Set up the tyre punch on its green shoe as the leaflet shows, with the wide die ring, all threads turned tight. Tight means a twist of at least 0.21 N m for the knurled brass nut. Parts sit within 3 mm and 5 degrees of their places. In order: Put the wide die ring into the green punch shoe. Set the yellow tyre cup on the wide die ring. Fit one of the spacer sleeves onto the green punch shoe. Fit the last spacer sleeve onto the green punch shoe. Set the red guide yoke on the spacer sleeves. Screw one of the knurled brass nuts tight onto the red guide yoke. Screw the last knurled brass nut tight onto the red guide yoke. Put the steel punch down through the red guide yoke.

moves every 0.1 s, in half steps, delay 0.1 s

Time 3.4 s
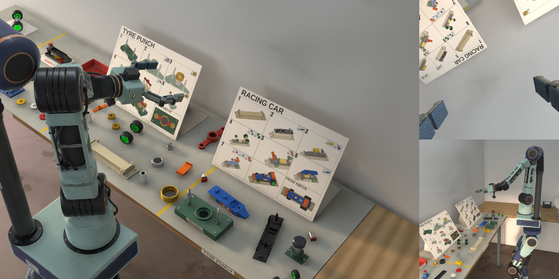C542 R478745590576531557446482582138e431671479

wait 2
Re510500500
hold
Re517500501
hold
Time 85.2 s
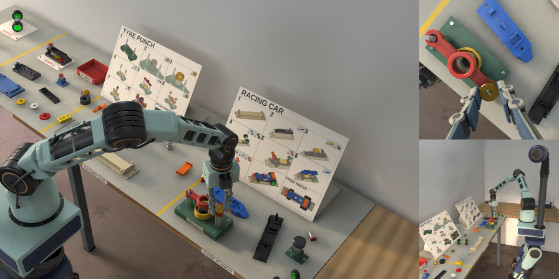C542 R516826537500600500598500521031e459707494

R499502502499610502500
R499502502499610502500
R499502502502608501500e495488529
R500502503502610501500
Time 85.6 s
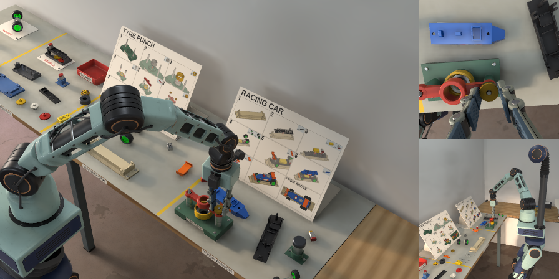C542 R516826537500600500581500442031e457702503

R500502503502610501500
R500502503502610501500
R500502503502610501500e494492531
R500502503502610501500
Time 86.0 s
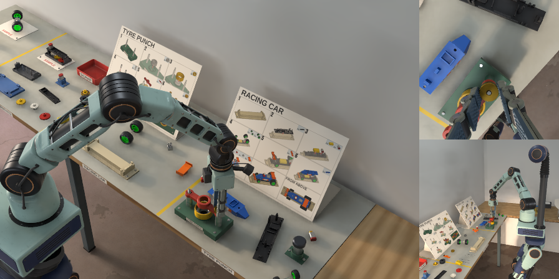C542 R516826538500600500512500401031e455700510

R502502501502610501500
R500502500500610500500
R500502500500608500500e492496532
R500502500500610500500
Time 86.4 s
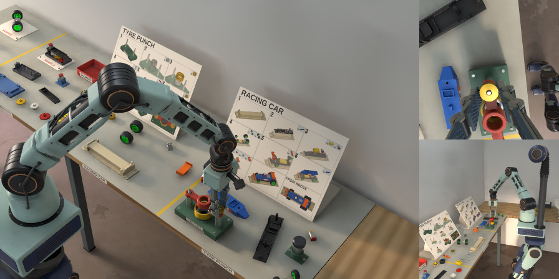C542 R516826538500600501434501425031e453698518

R500502500500610500500
R500502500499610502500
R500502500499610502500e496502535
R500502500499608502500
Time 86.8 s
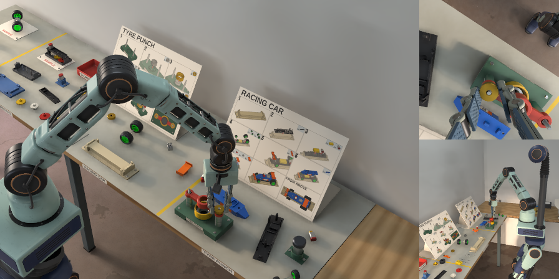C542 R516826538501600501400501499031e451698526

R500502500499610502500
R500502500499610502500
R500502500499608502500
R500502500500604500500e495508532
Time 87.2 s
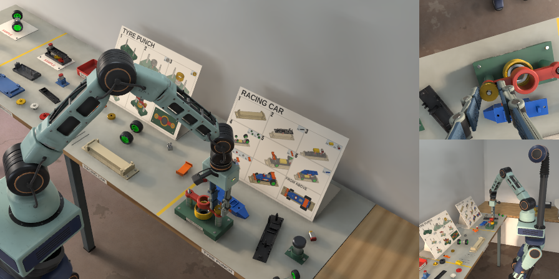C542 R517826538501600500432500573031e450698534

R499502502500588500500
R497502500500562500510e494510533
R499502502500534500500
hold
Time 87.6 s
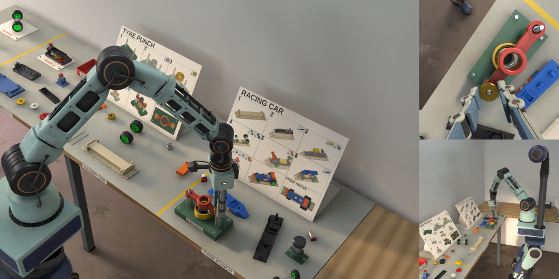C542 R516826538501600500484500599034e448700541

R501500498
R501500498500492500500
R500500500500452500500
R500500500500412500500
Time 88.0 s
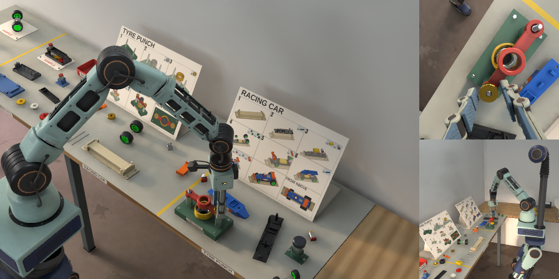C542 R516827538501600500478501598041e448700542

R501500498500394500500
R500500500500390500500
R500500500500390500500
R500498500500392500500
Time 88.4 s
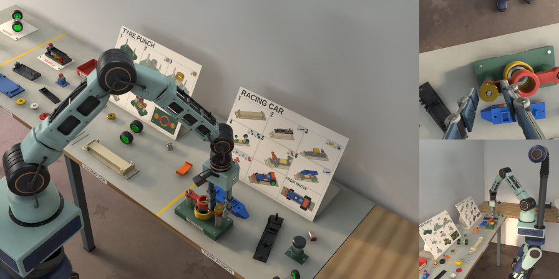C542 R516827538501600500415501553041e450699535

R500498500500390500500
R500500500500390500500e511496457
R500500500502392501500
R501500498502396501479
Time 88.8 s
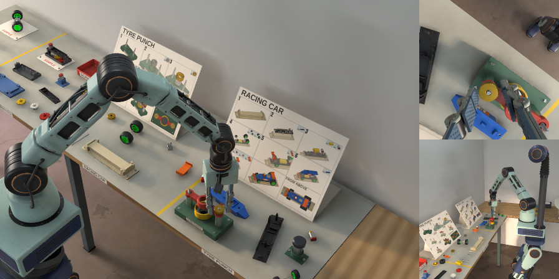C542 R516826538500600500404500472041e451698528

R500500500500430500500
R499500502500468500500
R499500502500490500500
hold
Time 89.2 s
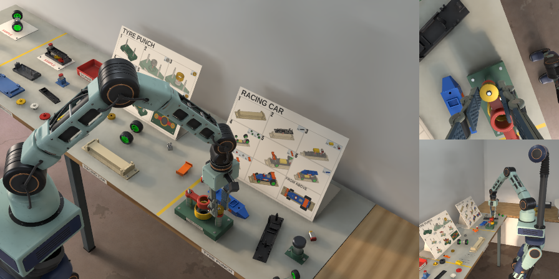C542 R516826538500600500425500434031e453698522

hold
hold
hold
R499500502500546500500
R499500502500592500500
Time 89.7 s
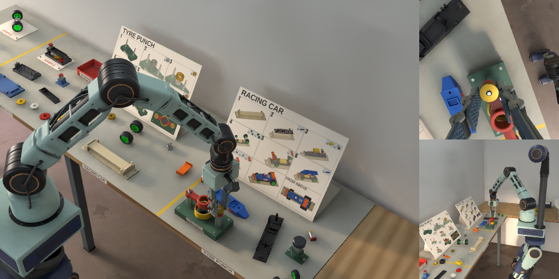C542 R516826538500600500422500437031e453698522

R499500502500610500500
R499500502500612500500
R500502500500612500500e494504531
R500500497500612500500
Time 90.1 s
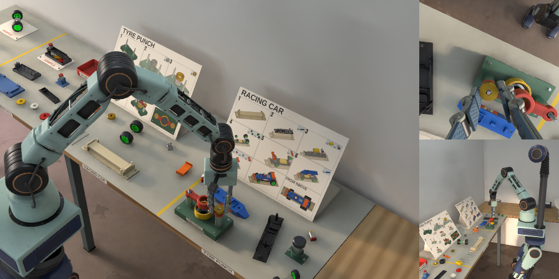C542 R516826538501600500401501513030e451698530

R500500497500612500500
R498500499500606500500
R499500502499574502500
R500500500499540502500
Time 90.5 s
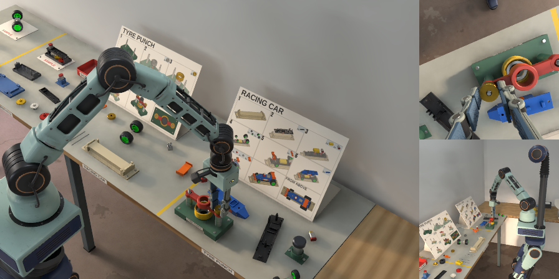C542 R516827538501600500438500578031e449699537

R500500500500518500500
hold
hold
R499498502500534500500
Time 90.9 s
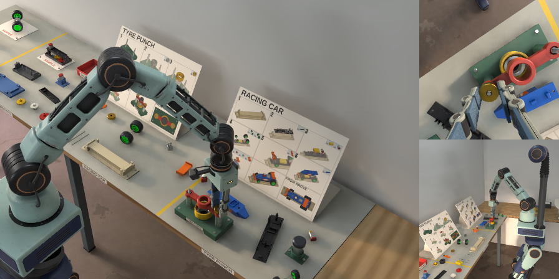C542 R517827538500600500448500585030e449700539

R499498502500562500500
R499498502500544500500
R500498500500516500500
hold
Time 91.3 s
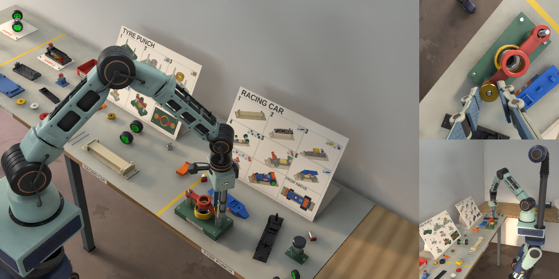C542 R516827538500600500474500597030e448700542

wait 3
R499498502
hold
hold
R499496502500502500511
hold
hold
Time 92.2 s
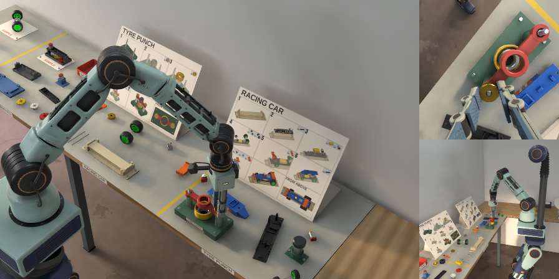C542 R516826538500600500475500597033e448700542

hold
R500492500
R497474500
R490464513500492500500
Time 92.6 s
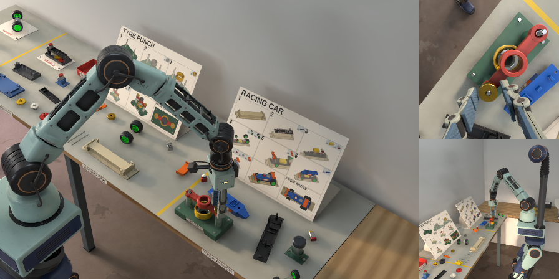C542 R516825538500600500475500597041e448700542

R476464534500478500500
R461468556499462502500e462468500
R447468570499450502500
R443468580500440500500
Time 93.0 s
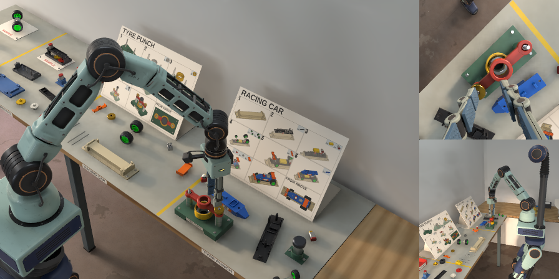C542 R511818545500600500460500592041e441694542

R439474584500432500500
R439482584499426502500
R444490578499424502500
R449496572502424501500
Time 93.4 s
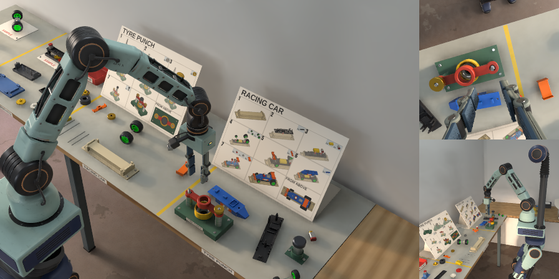C542 R498812563501600499421501561041e431688544

R450502567502426501500
R452506564500426503500
R453510567499426502500
R453510567500426500500
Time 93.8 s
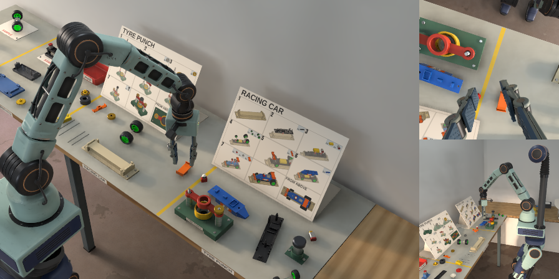C542 R487812578500600500400500507041e427686545

R448510569502424501500
R447510570502424501503e503506510
R448508573502426501500
R446506575500426500500
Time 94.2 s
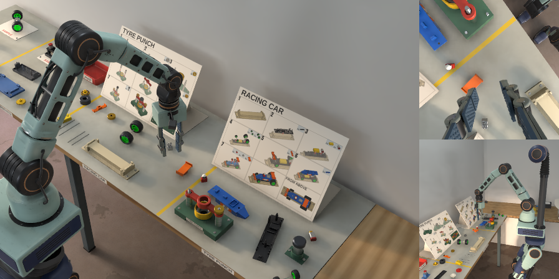C542 R476815593500600499413500451043e426687548

R442506577500426500500
R440506580502426501500
R440504580502426501500
R439506581500424500500
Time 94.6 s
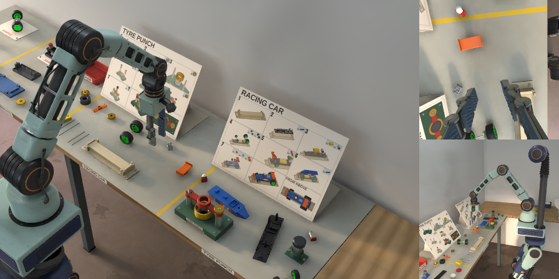C542 R463816610500600500453500412044e426690554

R439506584500426500500
R436506585502426501500
R437506583502426501500
R437506583502426501500e506536541
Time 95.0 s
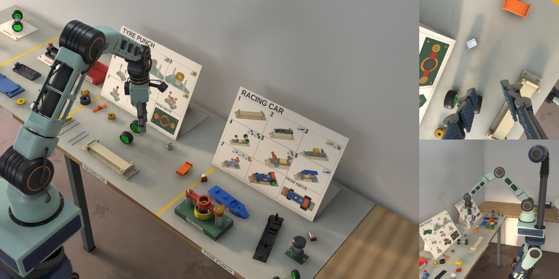C542 R450817629500600499509499400044e425695562

R438510586502424501500e505542542
R440512583503424500500e500546546
R440516580501424498500
R441520578500424500500
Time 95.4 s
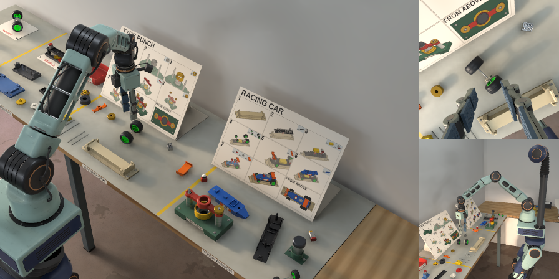C542 R436819647500600500562500422044e425705572

R446528575502426501500
R450534570503428500500
R451542566503428500500
R458548556502436501500
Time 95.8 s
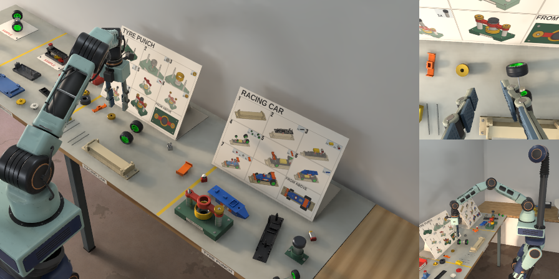C542 R424825663500600499595500468044e422719584

R467552545502446501500
R477548533503462500500
R485544519503478500500
R494530508503490500500
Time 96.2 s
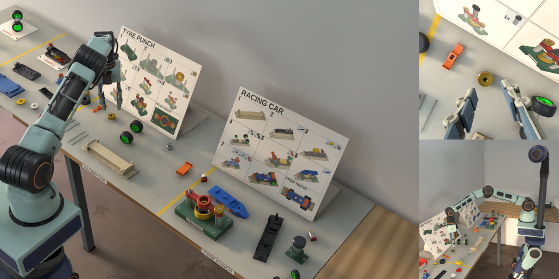C542 R416835673500600499600500509044e418734592

R500514503501496498500
hold
R500500500
hold
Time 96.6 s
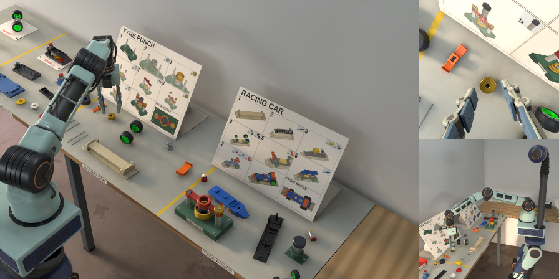C542 R415840675500600500599500514044e418737593

hold
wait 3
R499518502500500503500
R499536502
R499540502
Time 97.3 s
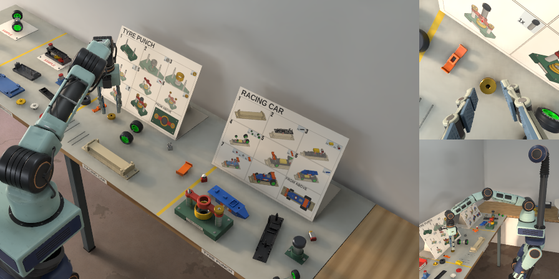C542 R415841675500600500599500514044e418738594

R499530502500500500476
R500518500
R500508500
hold
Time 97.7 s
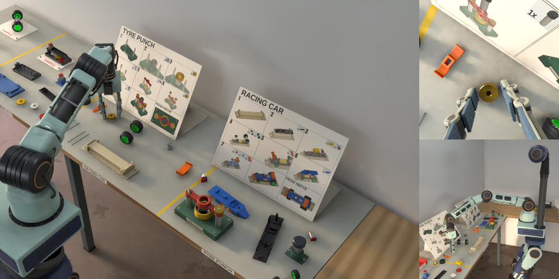C542 R415848675499600500599501514037e418742595

hold
hold
hold
R501484498
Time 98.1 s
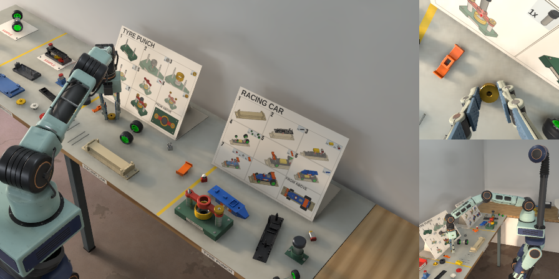C542 R415848675499600500599501514030e417742595

R502466494500498500500
R514452476500494500500e526452477
R527448455500488500500e541434461
R540444440500484500500e545426452
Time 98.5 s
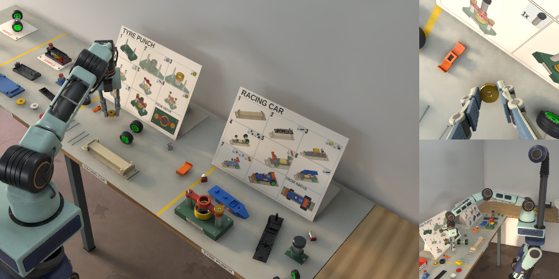C542 R416842673500600500599500516030e420736592

R546444429499480502500
R548448423497478500500
R551456418497478500500
R553466417497478500500
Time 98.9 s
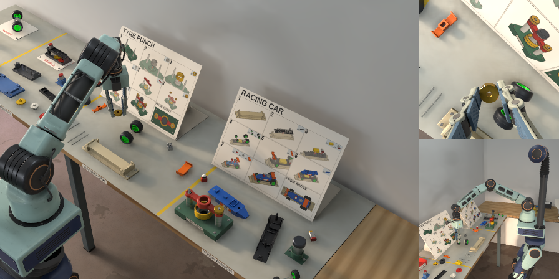C542 R426830658500600501595500530030e430719580

R555474414499476502500
R556482412497476500500
R558484413497478500500
R557486415500478500500e533468429
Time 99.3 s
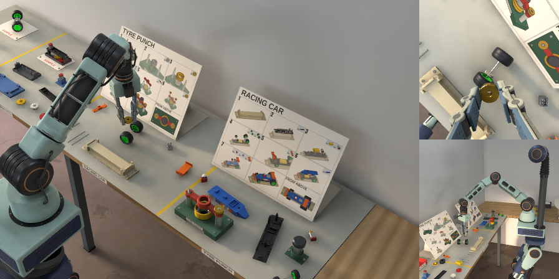C542 R438824639500600501589500546030e438707565

R558486413500478500500e530472427
R557484415498480499500e523474429
R555482416497480500500e519476431
R557484415497478500500
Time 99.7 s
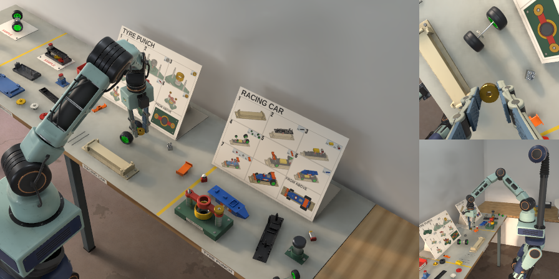C542 R451821620500600501580499560030e444700548

R557484415499476502500
R557486415500476500500
R558488413498478499500
R557490415498480499500
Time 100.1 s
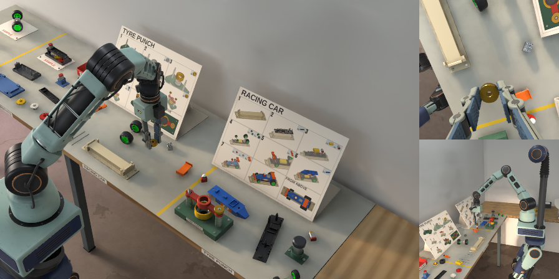C542 R463817601500600501568500573030e446695532

R558492413497480500500
R559496412499482502500e509500433
R558498413500484500500e509502433
R558500413498484499500
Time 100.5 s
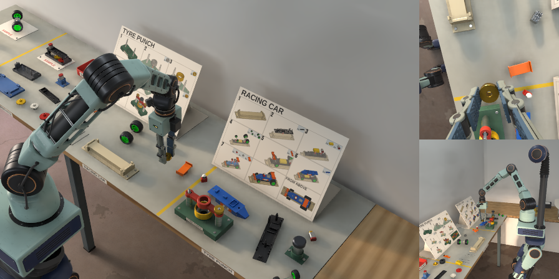C542 R476815582499600500556500583030e448693518

R554502418498484499500
R547504430498488499500
R536504447500492500500
R524504466500494500500
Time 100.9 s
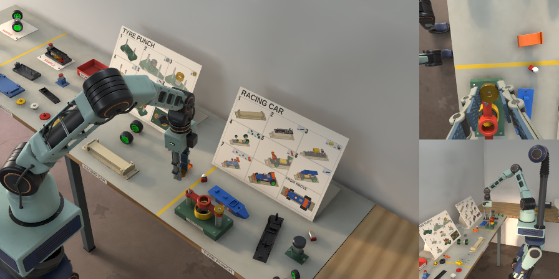C542 R487816565500600500547500588030e449694506

R514506478
R506504489
R502500497498500499500
hold
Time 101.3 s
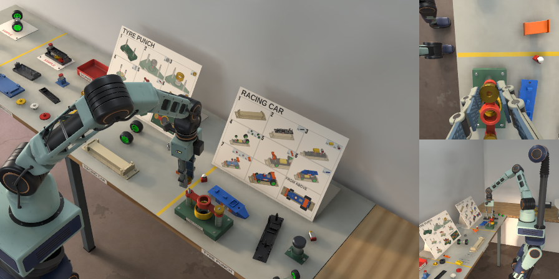C542 R491817559500600500544500590030e450695502

hold
R508514496
R513528493
R509526495
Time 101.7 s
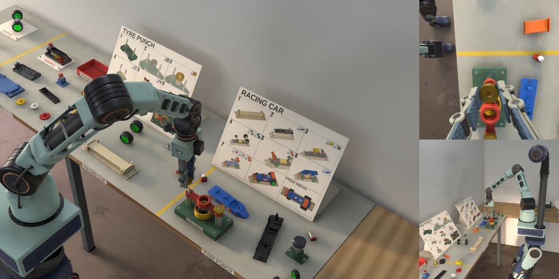C542 R492818559500600499544500590030e450695503

R504514498
R500508500
R500510500
R498518499
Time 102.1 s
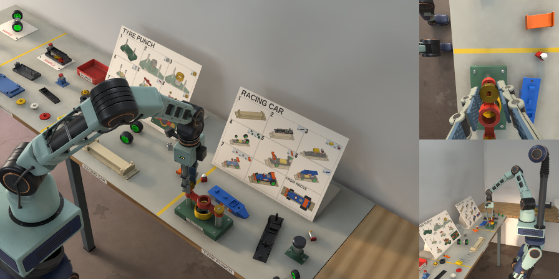C542 R493822558500600500544500590030e453698503

R498522499
R500516500
hold
R502500501
